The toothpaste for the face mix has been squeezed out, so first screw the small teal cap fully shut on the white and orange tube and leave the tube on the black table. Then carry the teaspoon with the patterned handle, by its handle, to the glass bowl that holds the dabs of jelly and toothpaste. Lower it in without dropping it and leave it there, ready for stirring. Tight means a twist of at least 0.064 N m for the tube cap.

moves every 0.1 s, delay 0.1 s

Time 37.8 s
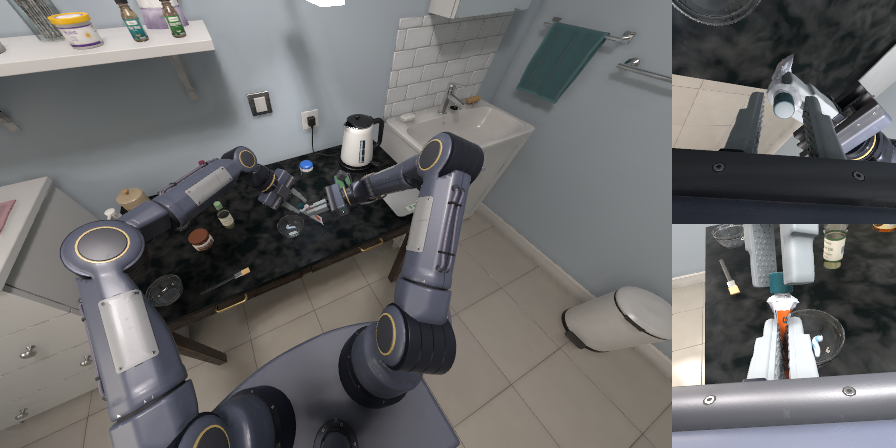C552 R476649378408533480479500598007e555572342 L472641377557582511549456576032e408586299

L486482494
L473482485499500503500
R500499499501500500500 L463489475498500506500
R500501500507498498500 L458495469499500507500
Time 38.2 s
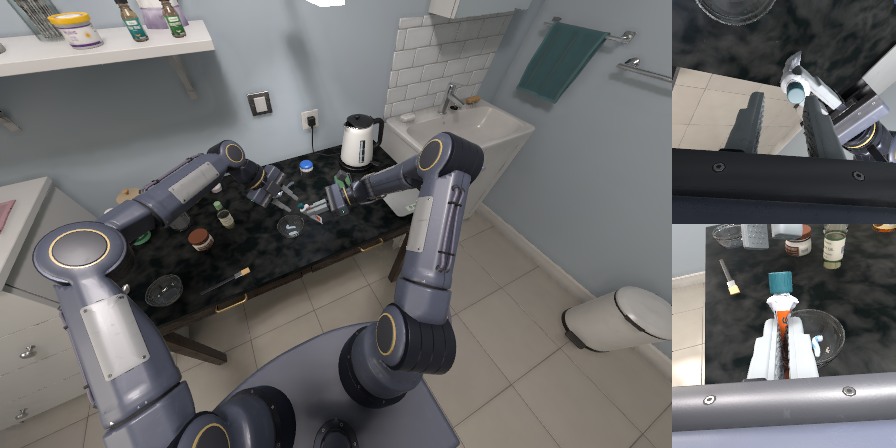C552 R476649378408533480479500598007e555572342 L466636374555583511549457576032e405582295

R501502502514495497500 L457501466499500508500
R502504504521492495500 L458503466498500508500
R503506506527489493500 L457504466498501509500
R503506507530487492500 L457503466498501509500
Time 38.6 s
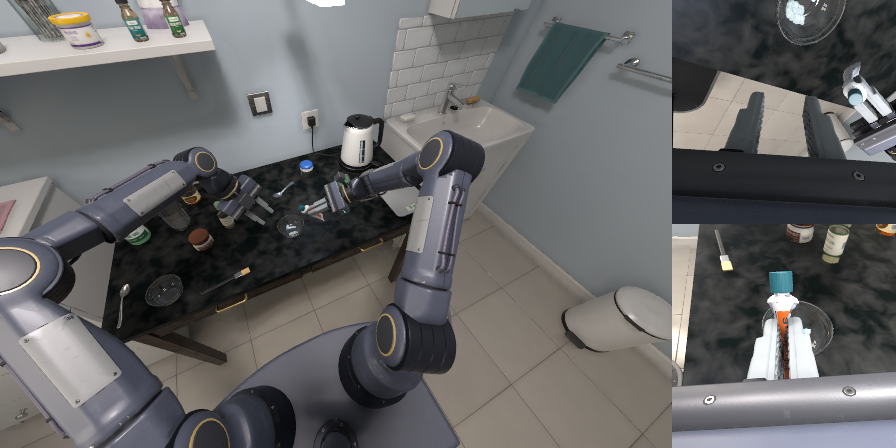C552 R477651380412543481470479593007e555571341 L446636359544589509554466577032e396574282

R504506507529486492500 L459503467498500508500
R505506507528485492500 L464503471498500507500
R504506507528483492500 L469503475498500506500
R505506508527482491500 L477502481499500505500
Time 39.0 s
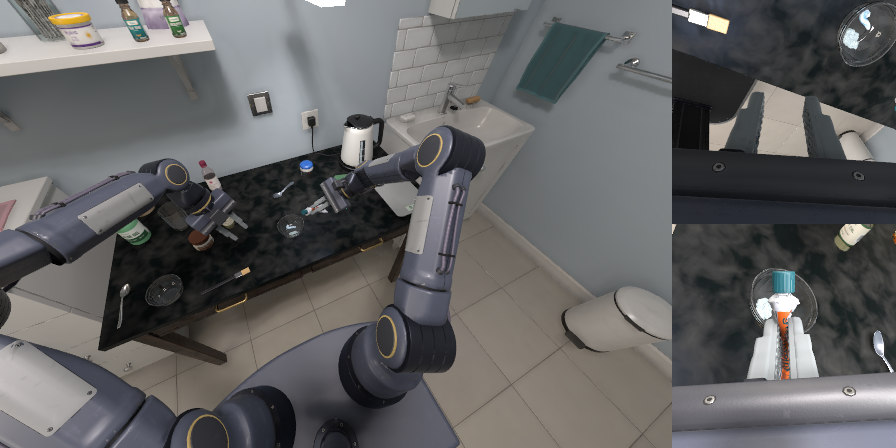C552 R479654383421560485448448568007e552567340 L430638347534594506558474577032e391568269

R505506508526481491500 L483501486499500504500e495498489
R505506507524480491500 L492500493
R505506507524478490500
R505506507523477489500 L500499499
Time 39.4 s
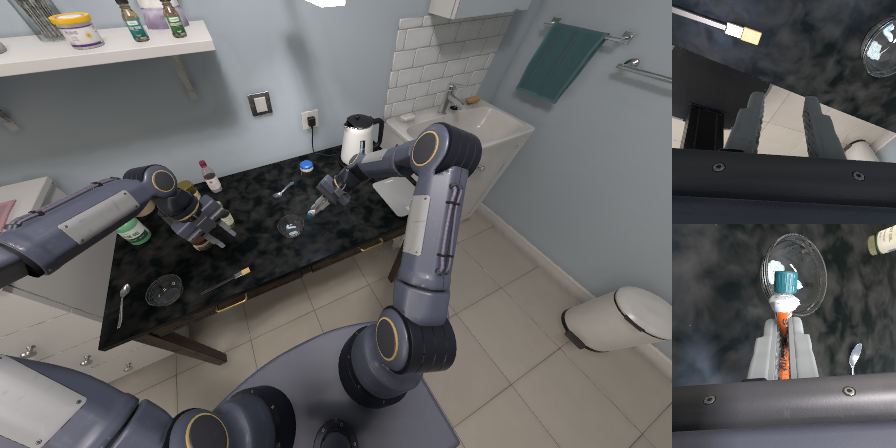C552 R481657387434574489426438527007e549565339 L424639342530595505559477578032e389566264

R505505507522477489500
R505505507520476489500
R506505508519475489500
R506505507518474489500
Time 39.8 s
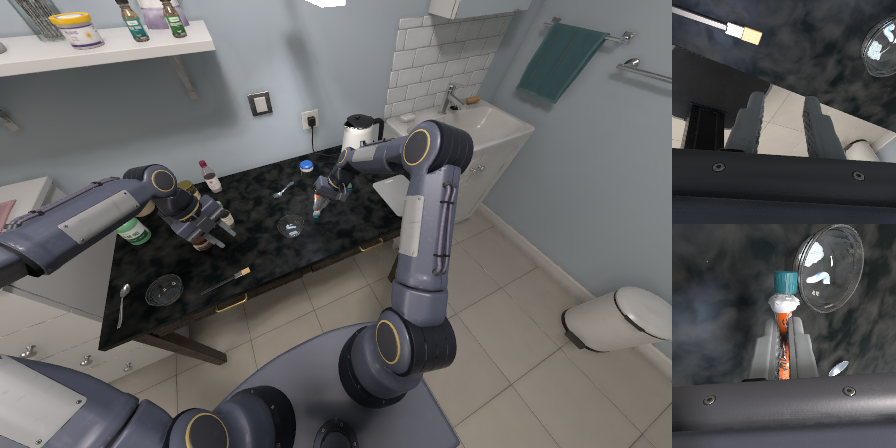C552 R483659390450586494416450480007e545564338 L424638342530595505559478578032e389566264

R506505507517473488500
R506505507516473488500
R506505507514473487500
R506504507512473487500
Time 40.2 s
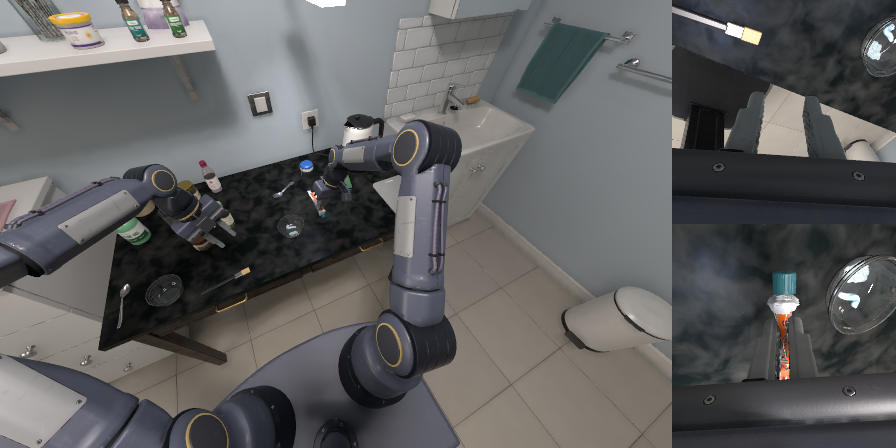C552 R485662393465594499424471442007e540563338 L424638342530595505559478578032e389566264

R506504508511472487500
R506504507510472486500
R506504507509472485500
R506504508507471485500
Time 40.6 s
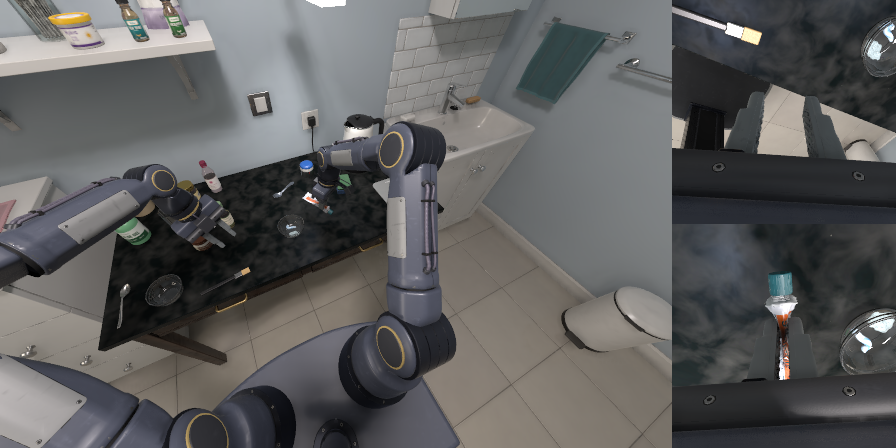C552 R488664397486599505456498410007e534564339 L424638342530595505559478578032e389566264

R507504508506471485500
R506505507504471484500
R504507505503470484500
R502511503502471484500
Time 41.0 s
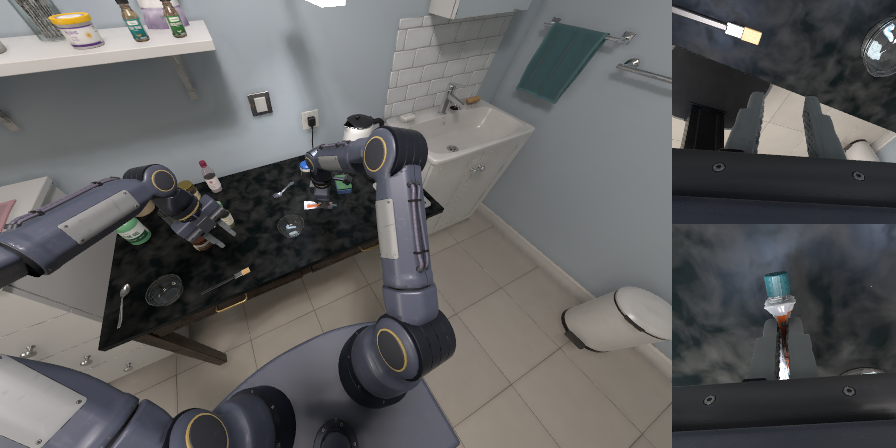C552 R490666401505599510499510401007e528567340 L424638342530595505559478578032e389566264

R500515501500472483500
R496520498499475484500
R494523495499479487500
R493520494499483489500
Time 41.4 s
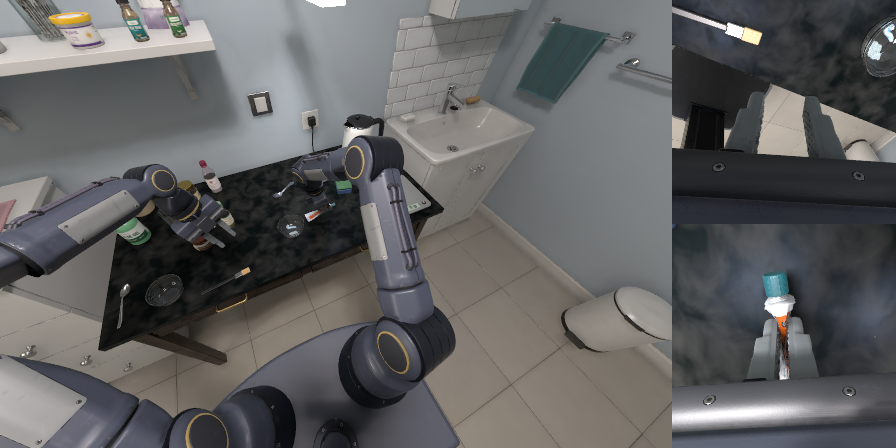C552 R489674401523596516540505408007e519572342 L424638342530595505559478578032e389566264

R494515495498488492500
R491509494499493496500
R489505491
R487501490
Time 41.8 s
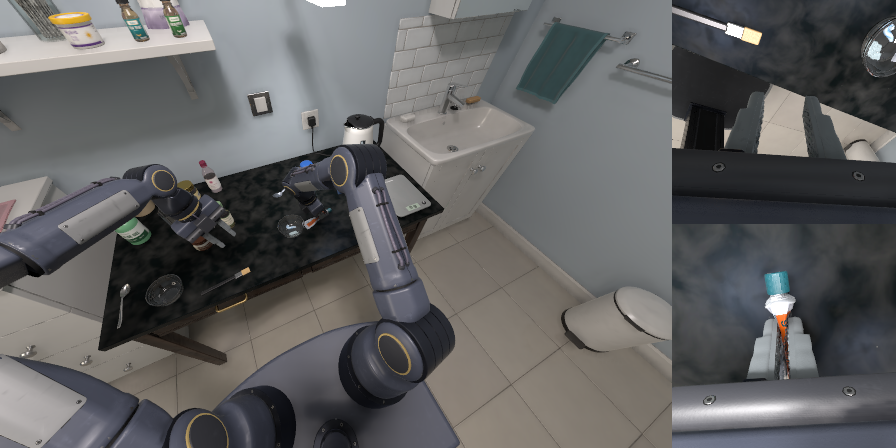C552 R486680399530594518553499415007e512577343 L424638342530595505559478578032e389566264

R486500490
R487500491
R489500492
R493499494
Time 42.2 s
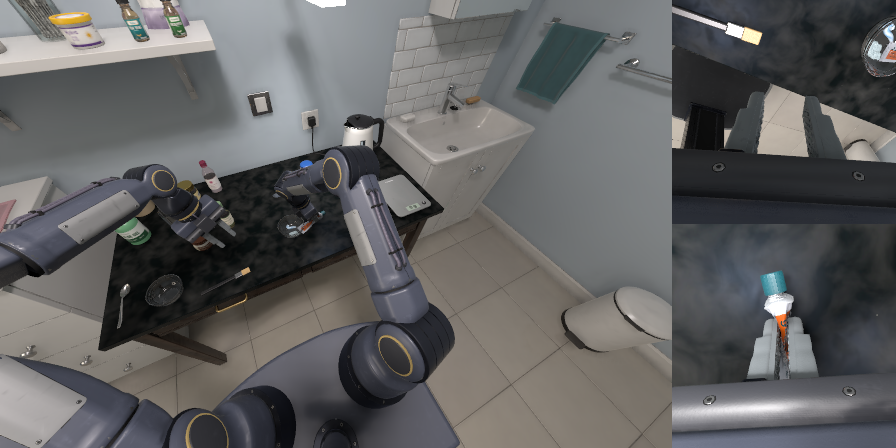C552 R481680395530594518554500416007e508577342 L424638342530595505559478578032e389566264

R495499496
hold
hold
hold
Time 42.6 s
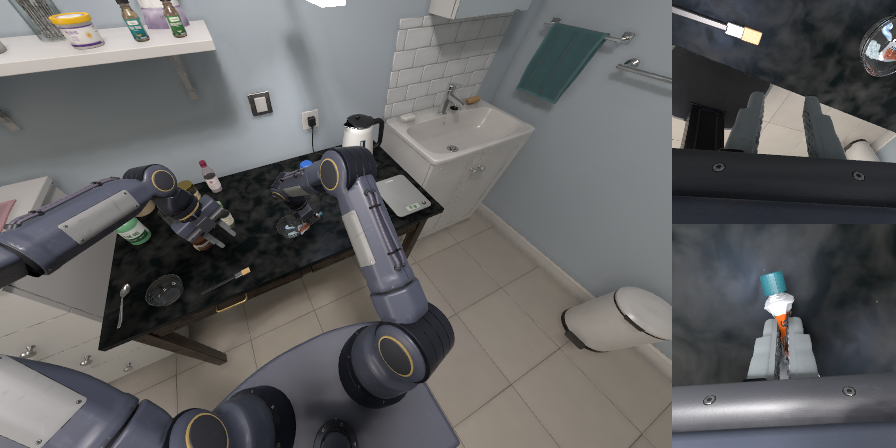C552 R478680394530594518554500416007e507577341 L424638342530595505559478578032e389566264

hold
hold
R501500500
hold
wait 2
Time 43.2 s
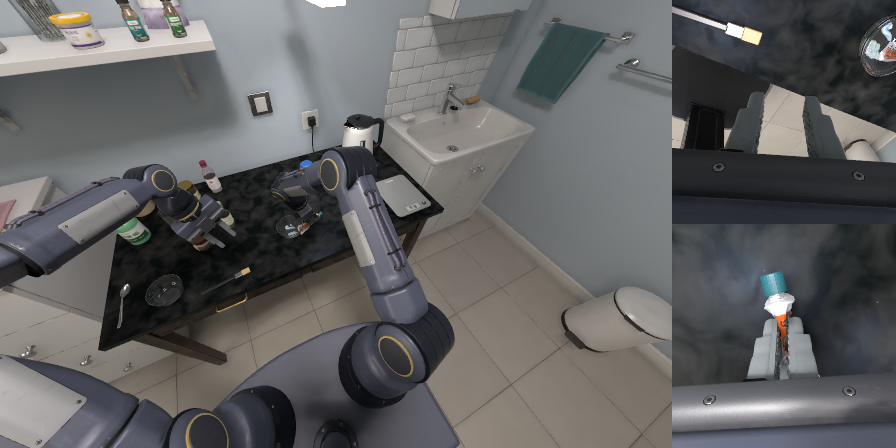C552 R478680394530594518554500416007e507577341 L424638342530595505559478578032e389566264

hold
hold
hold
hold
hold
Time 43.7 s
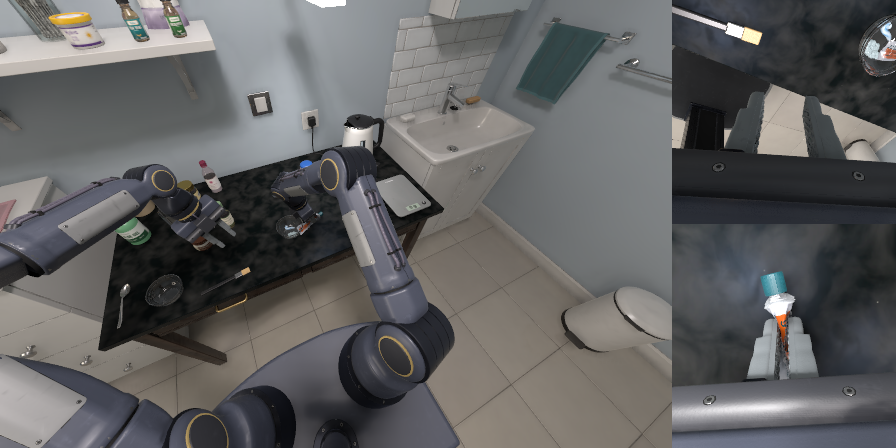C552 R478680394530594518554500416007e507577341 L424638342530595505559478578032e389566264

hold
R501500500
hold
hold
R501500499
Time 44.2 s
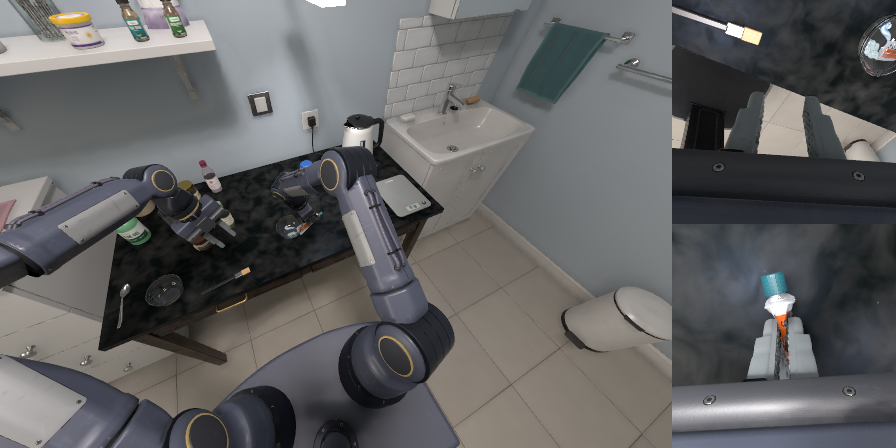C552 R478680394529594518554500416007e507577341 L424638342530595505559478578032e389566264

hold
hold
hold
hold
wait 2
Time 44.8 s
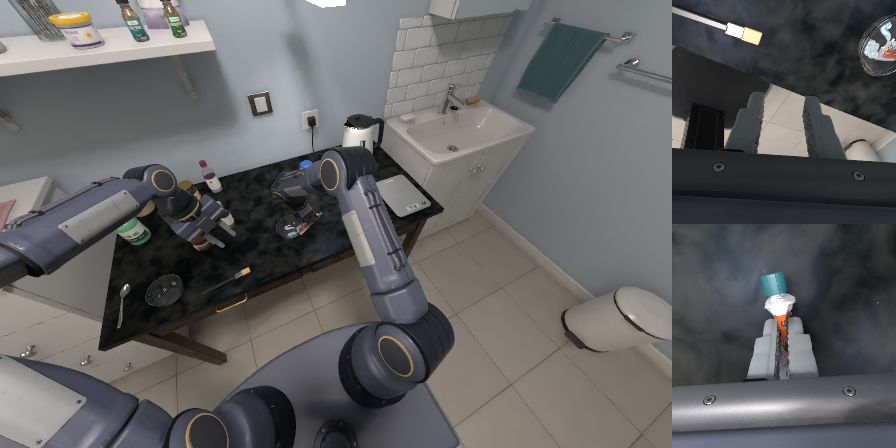C552 R478680394529594518554500416007e507577341 L424638342530595505559478578032e389566264

hold
hold
hold
hold
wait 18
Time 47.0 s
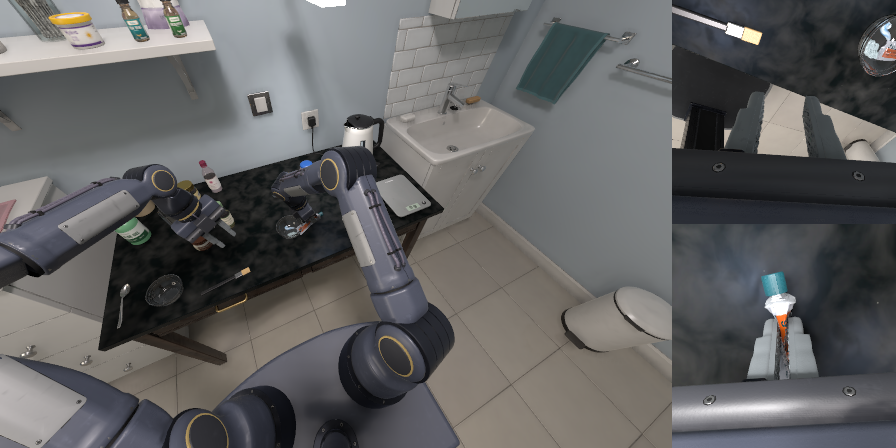C552 R478680394530594518554500416007e507577341 L424638342530595505559478578032e389566264

R502499501500502500500
R504498502500504500500
R504498501500507500500
R504498501500509500500
R502499501500509500500
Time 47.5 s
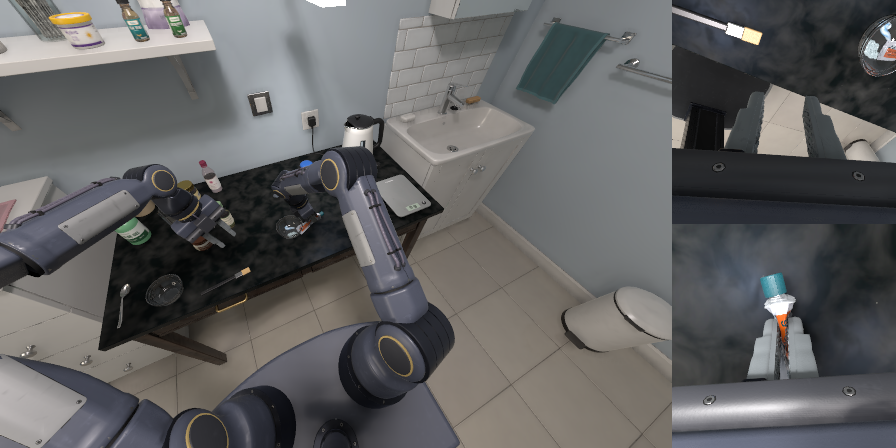C552 R479680395530594516548499413007e507577342 L424638342530595505559478578032e389566264

R501500500500508500500
R499501498500505500500
R498501497
R497501497
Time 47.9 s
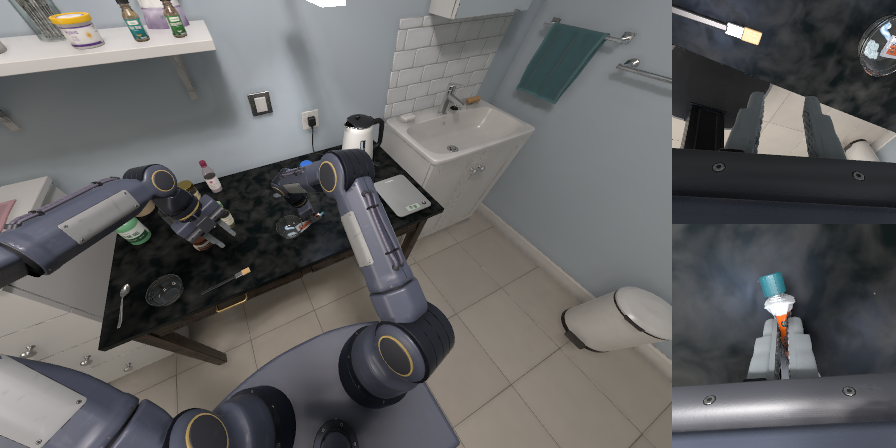C552 R479680395532594513539499408007e506579342 L424638342530595505559478578032e389566264

R497500497
hold
hold
hold
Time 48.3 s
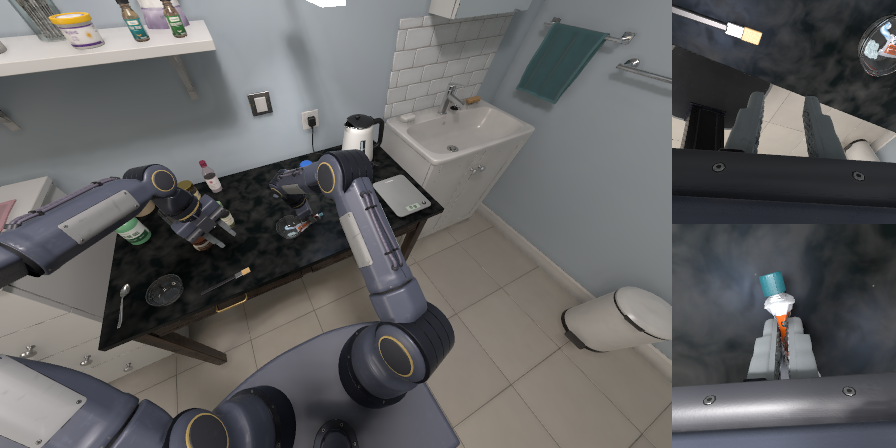C552 R478680394532594513538499408007e505579342 L424638342530595505559478578032e389566264

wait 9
R499500498
R498500497
hold
hold
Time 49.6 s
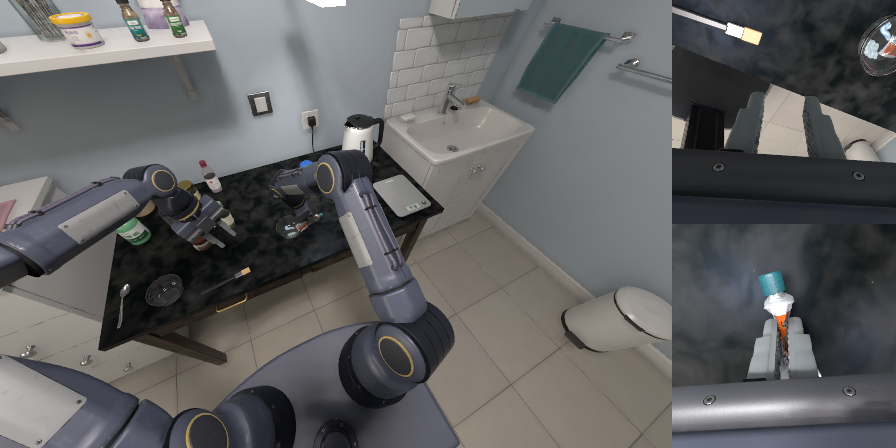C552 R477680393532594513538499408007e505579342 L424638342530595505559478578032e389566264

hold
R500500499500500500533
hold
hold
hold
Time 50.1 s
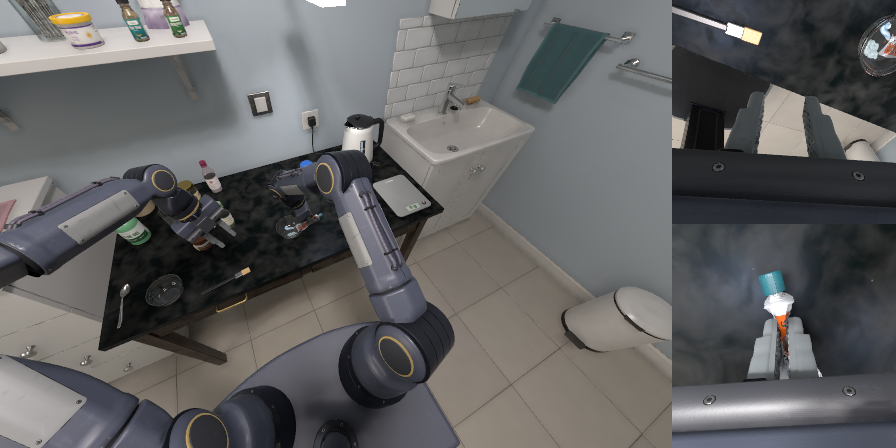C552 R477680393532594513538499408007e505579342 L424638342530595505559478578032e389566264

hold
hold
R501499500
hold
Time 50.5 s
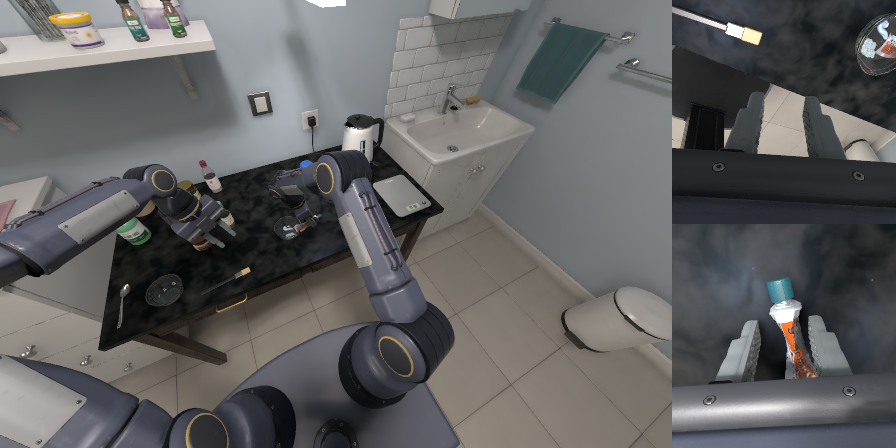C552 R477680393532594513538499408040e505579342 L424638342530595505559478578032e389566264

hold
hold
hold
hold
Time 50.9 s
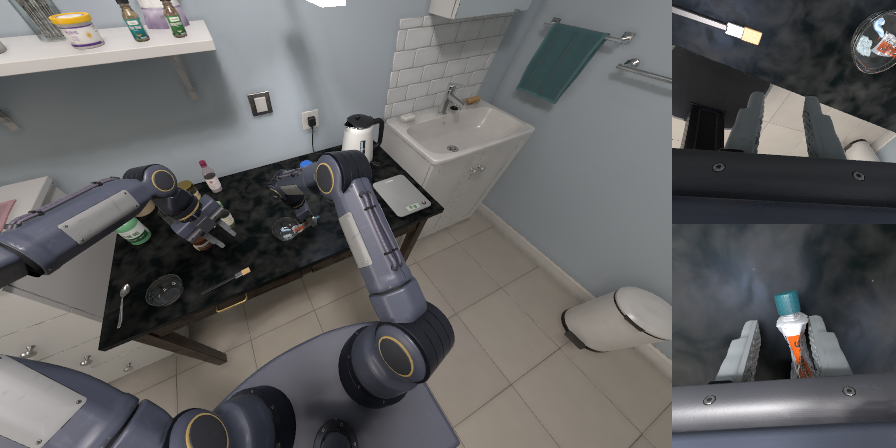C552 R477680393532594513538499408040e505579342 L424638342530595505559478578032e389566264

hold
hold
hold
hold
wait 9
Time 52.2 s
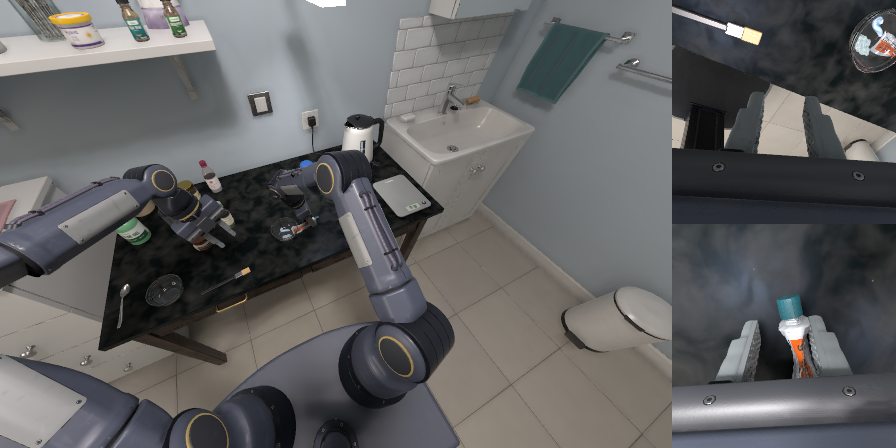C552 R477680393532594513538499408040e505579342 L424638342530595505559478578032e389566264

hold
hold
hold
hold
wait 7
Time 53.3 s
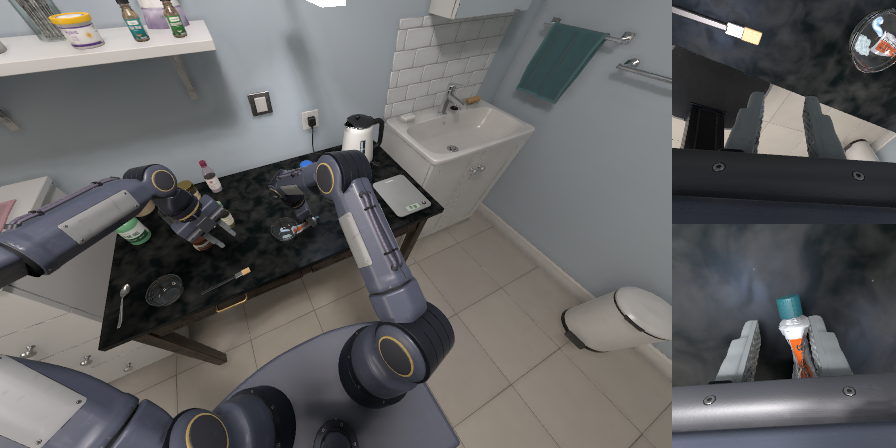C552 R477680393532594513538499408040e505579342 L424638342530595505559478578032e389566264

hold
hold
hold
hold
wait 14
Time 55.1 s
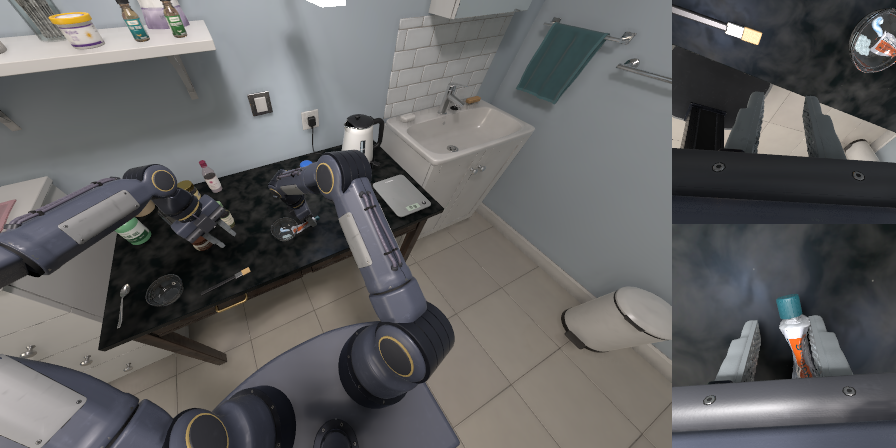C552 R477680393532594513538499408040e505579342 L424638342530595505559478578032e389566264

hold
hold
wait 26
R500499497
R500499496
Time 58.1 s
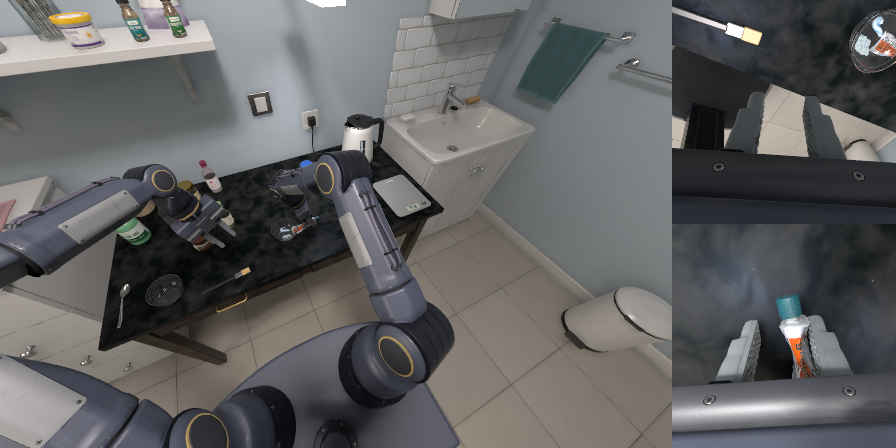C552 R477680393532594513538499408040e505579342 L424638342530595505559478578032e389566264

R500499497
hold
hold
hold
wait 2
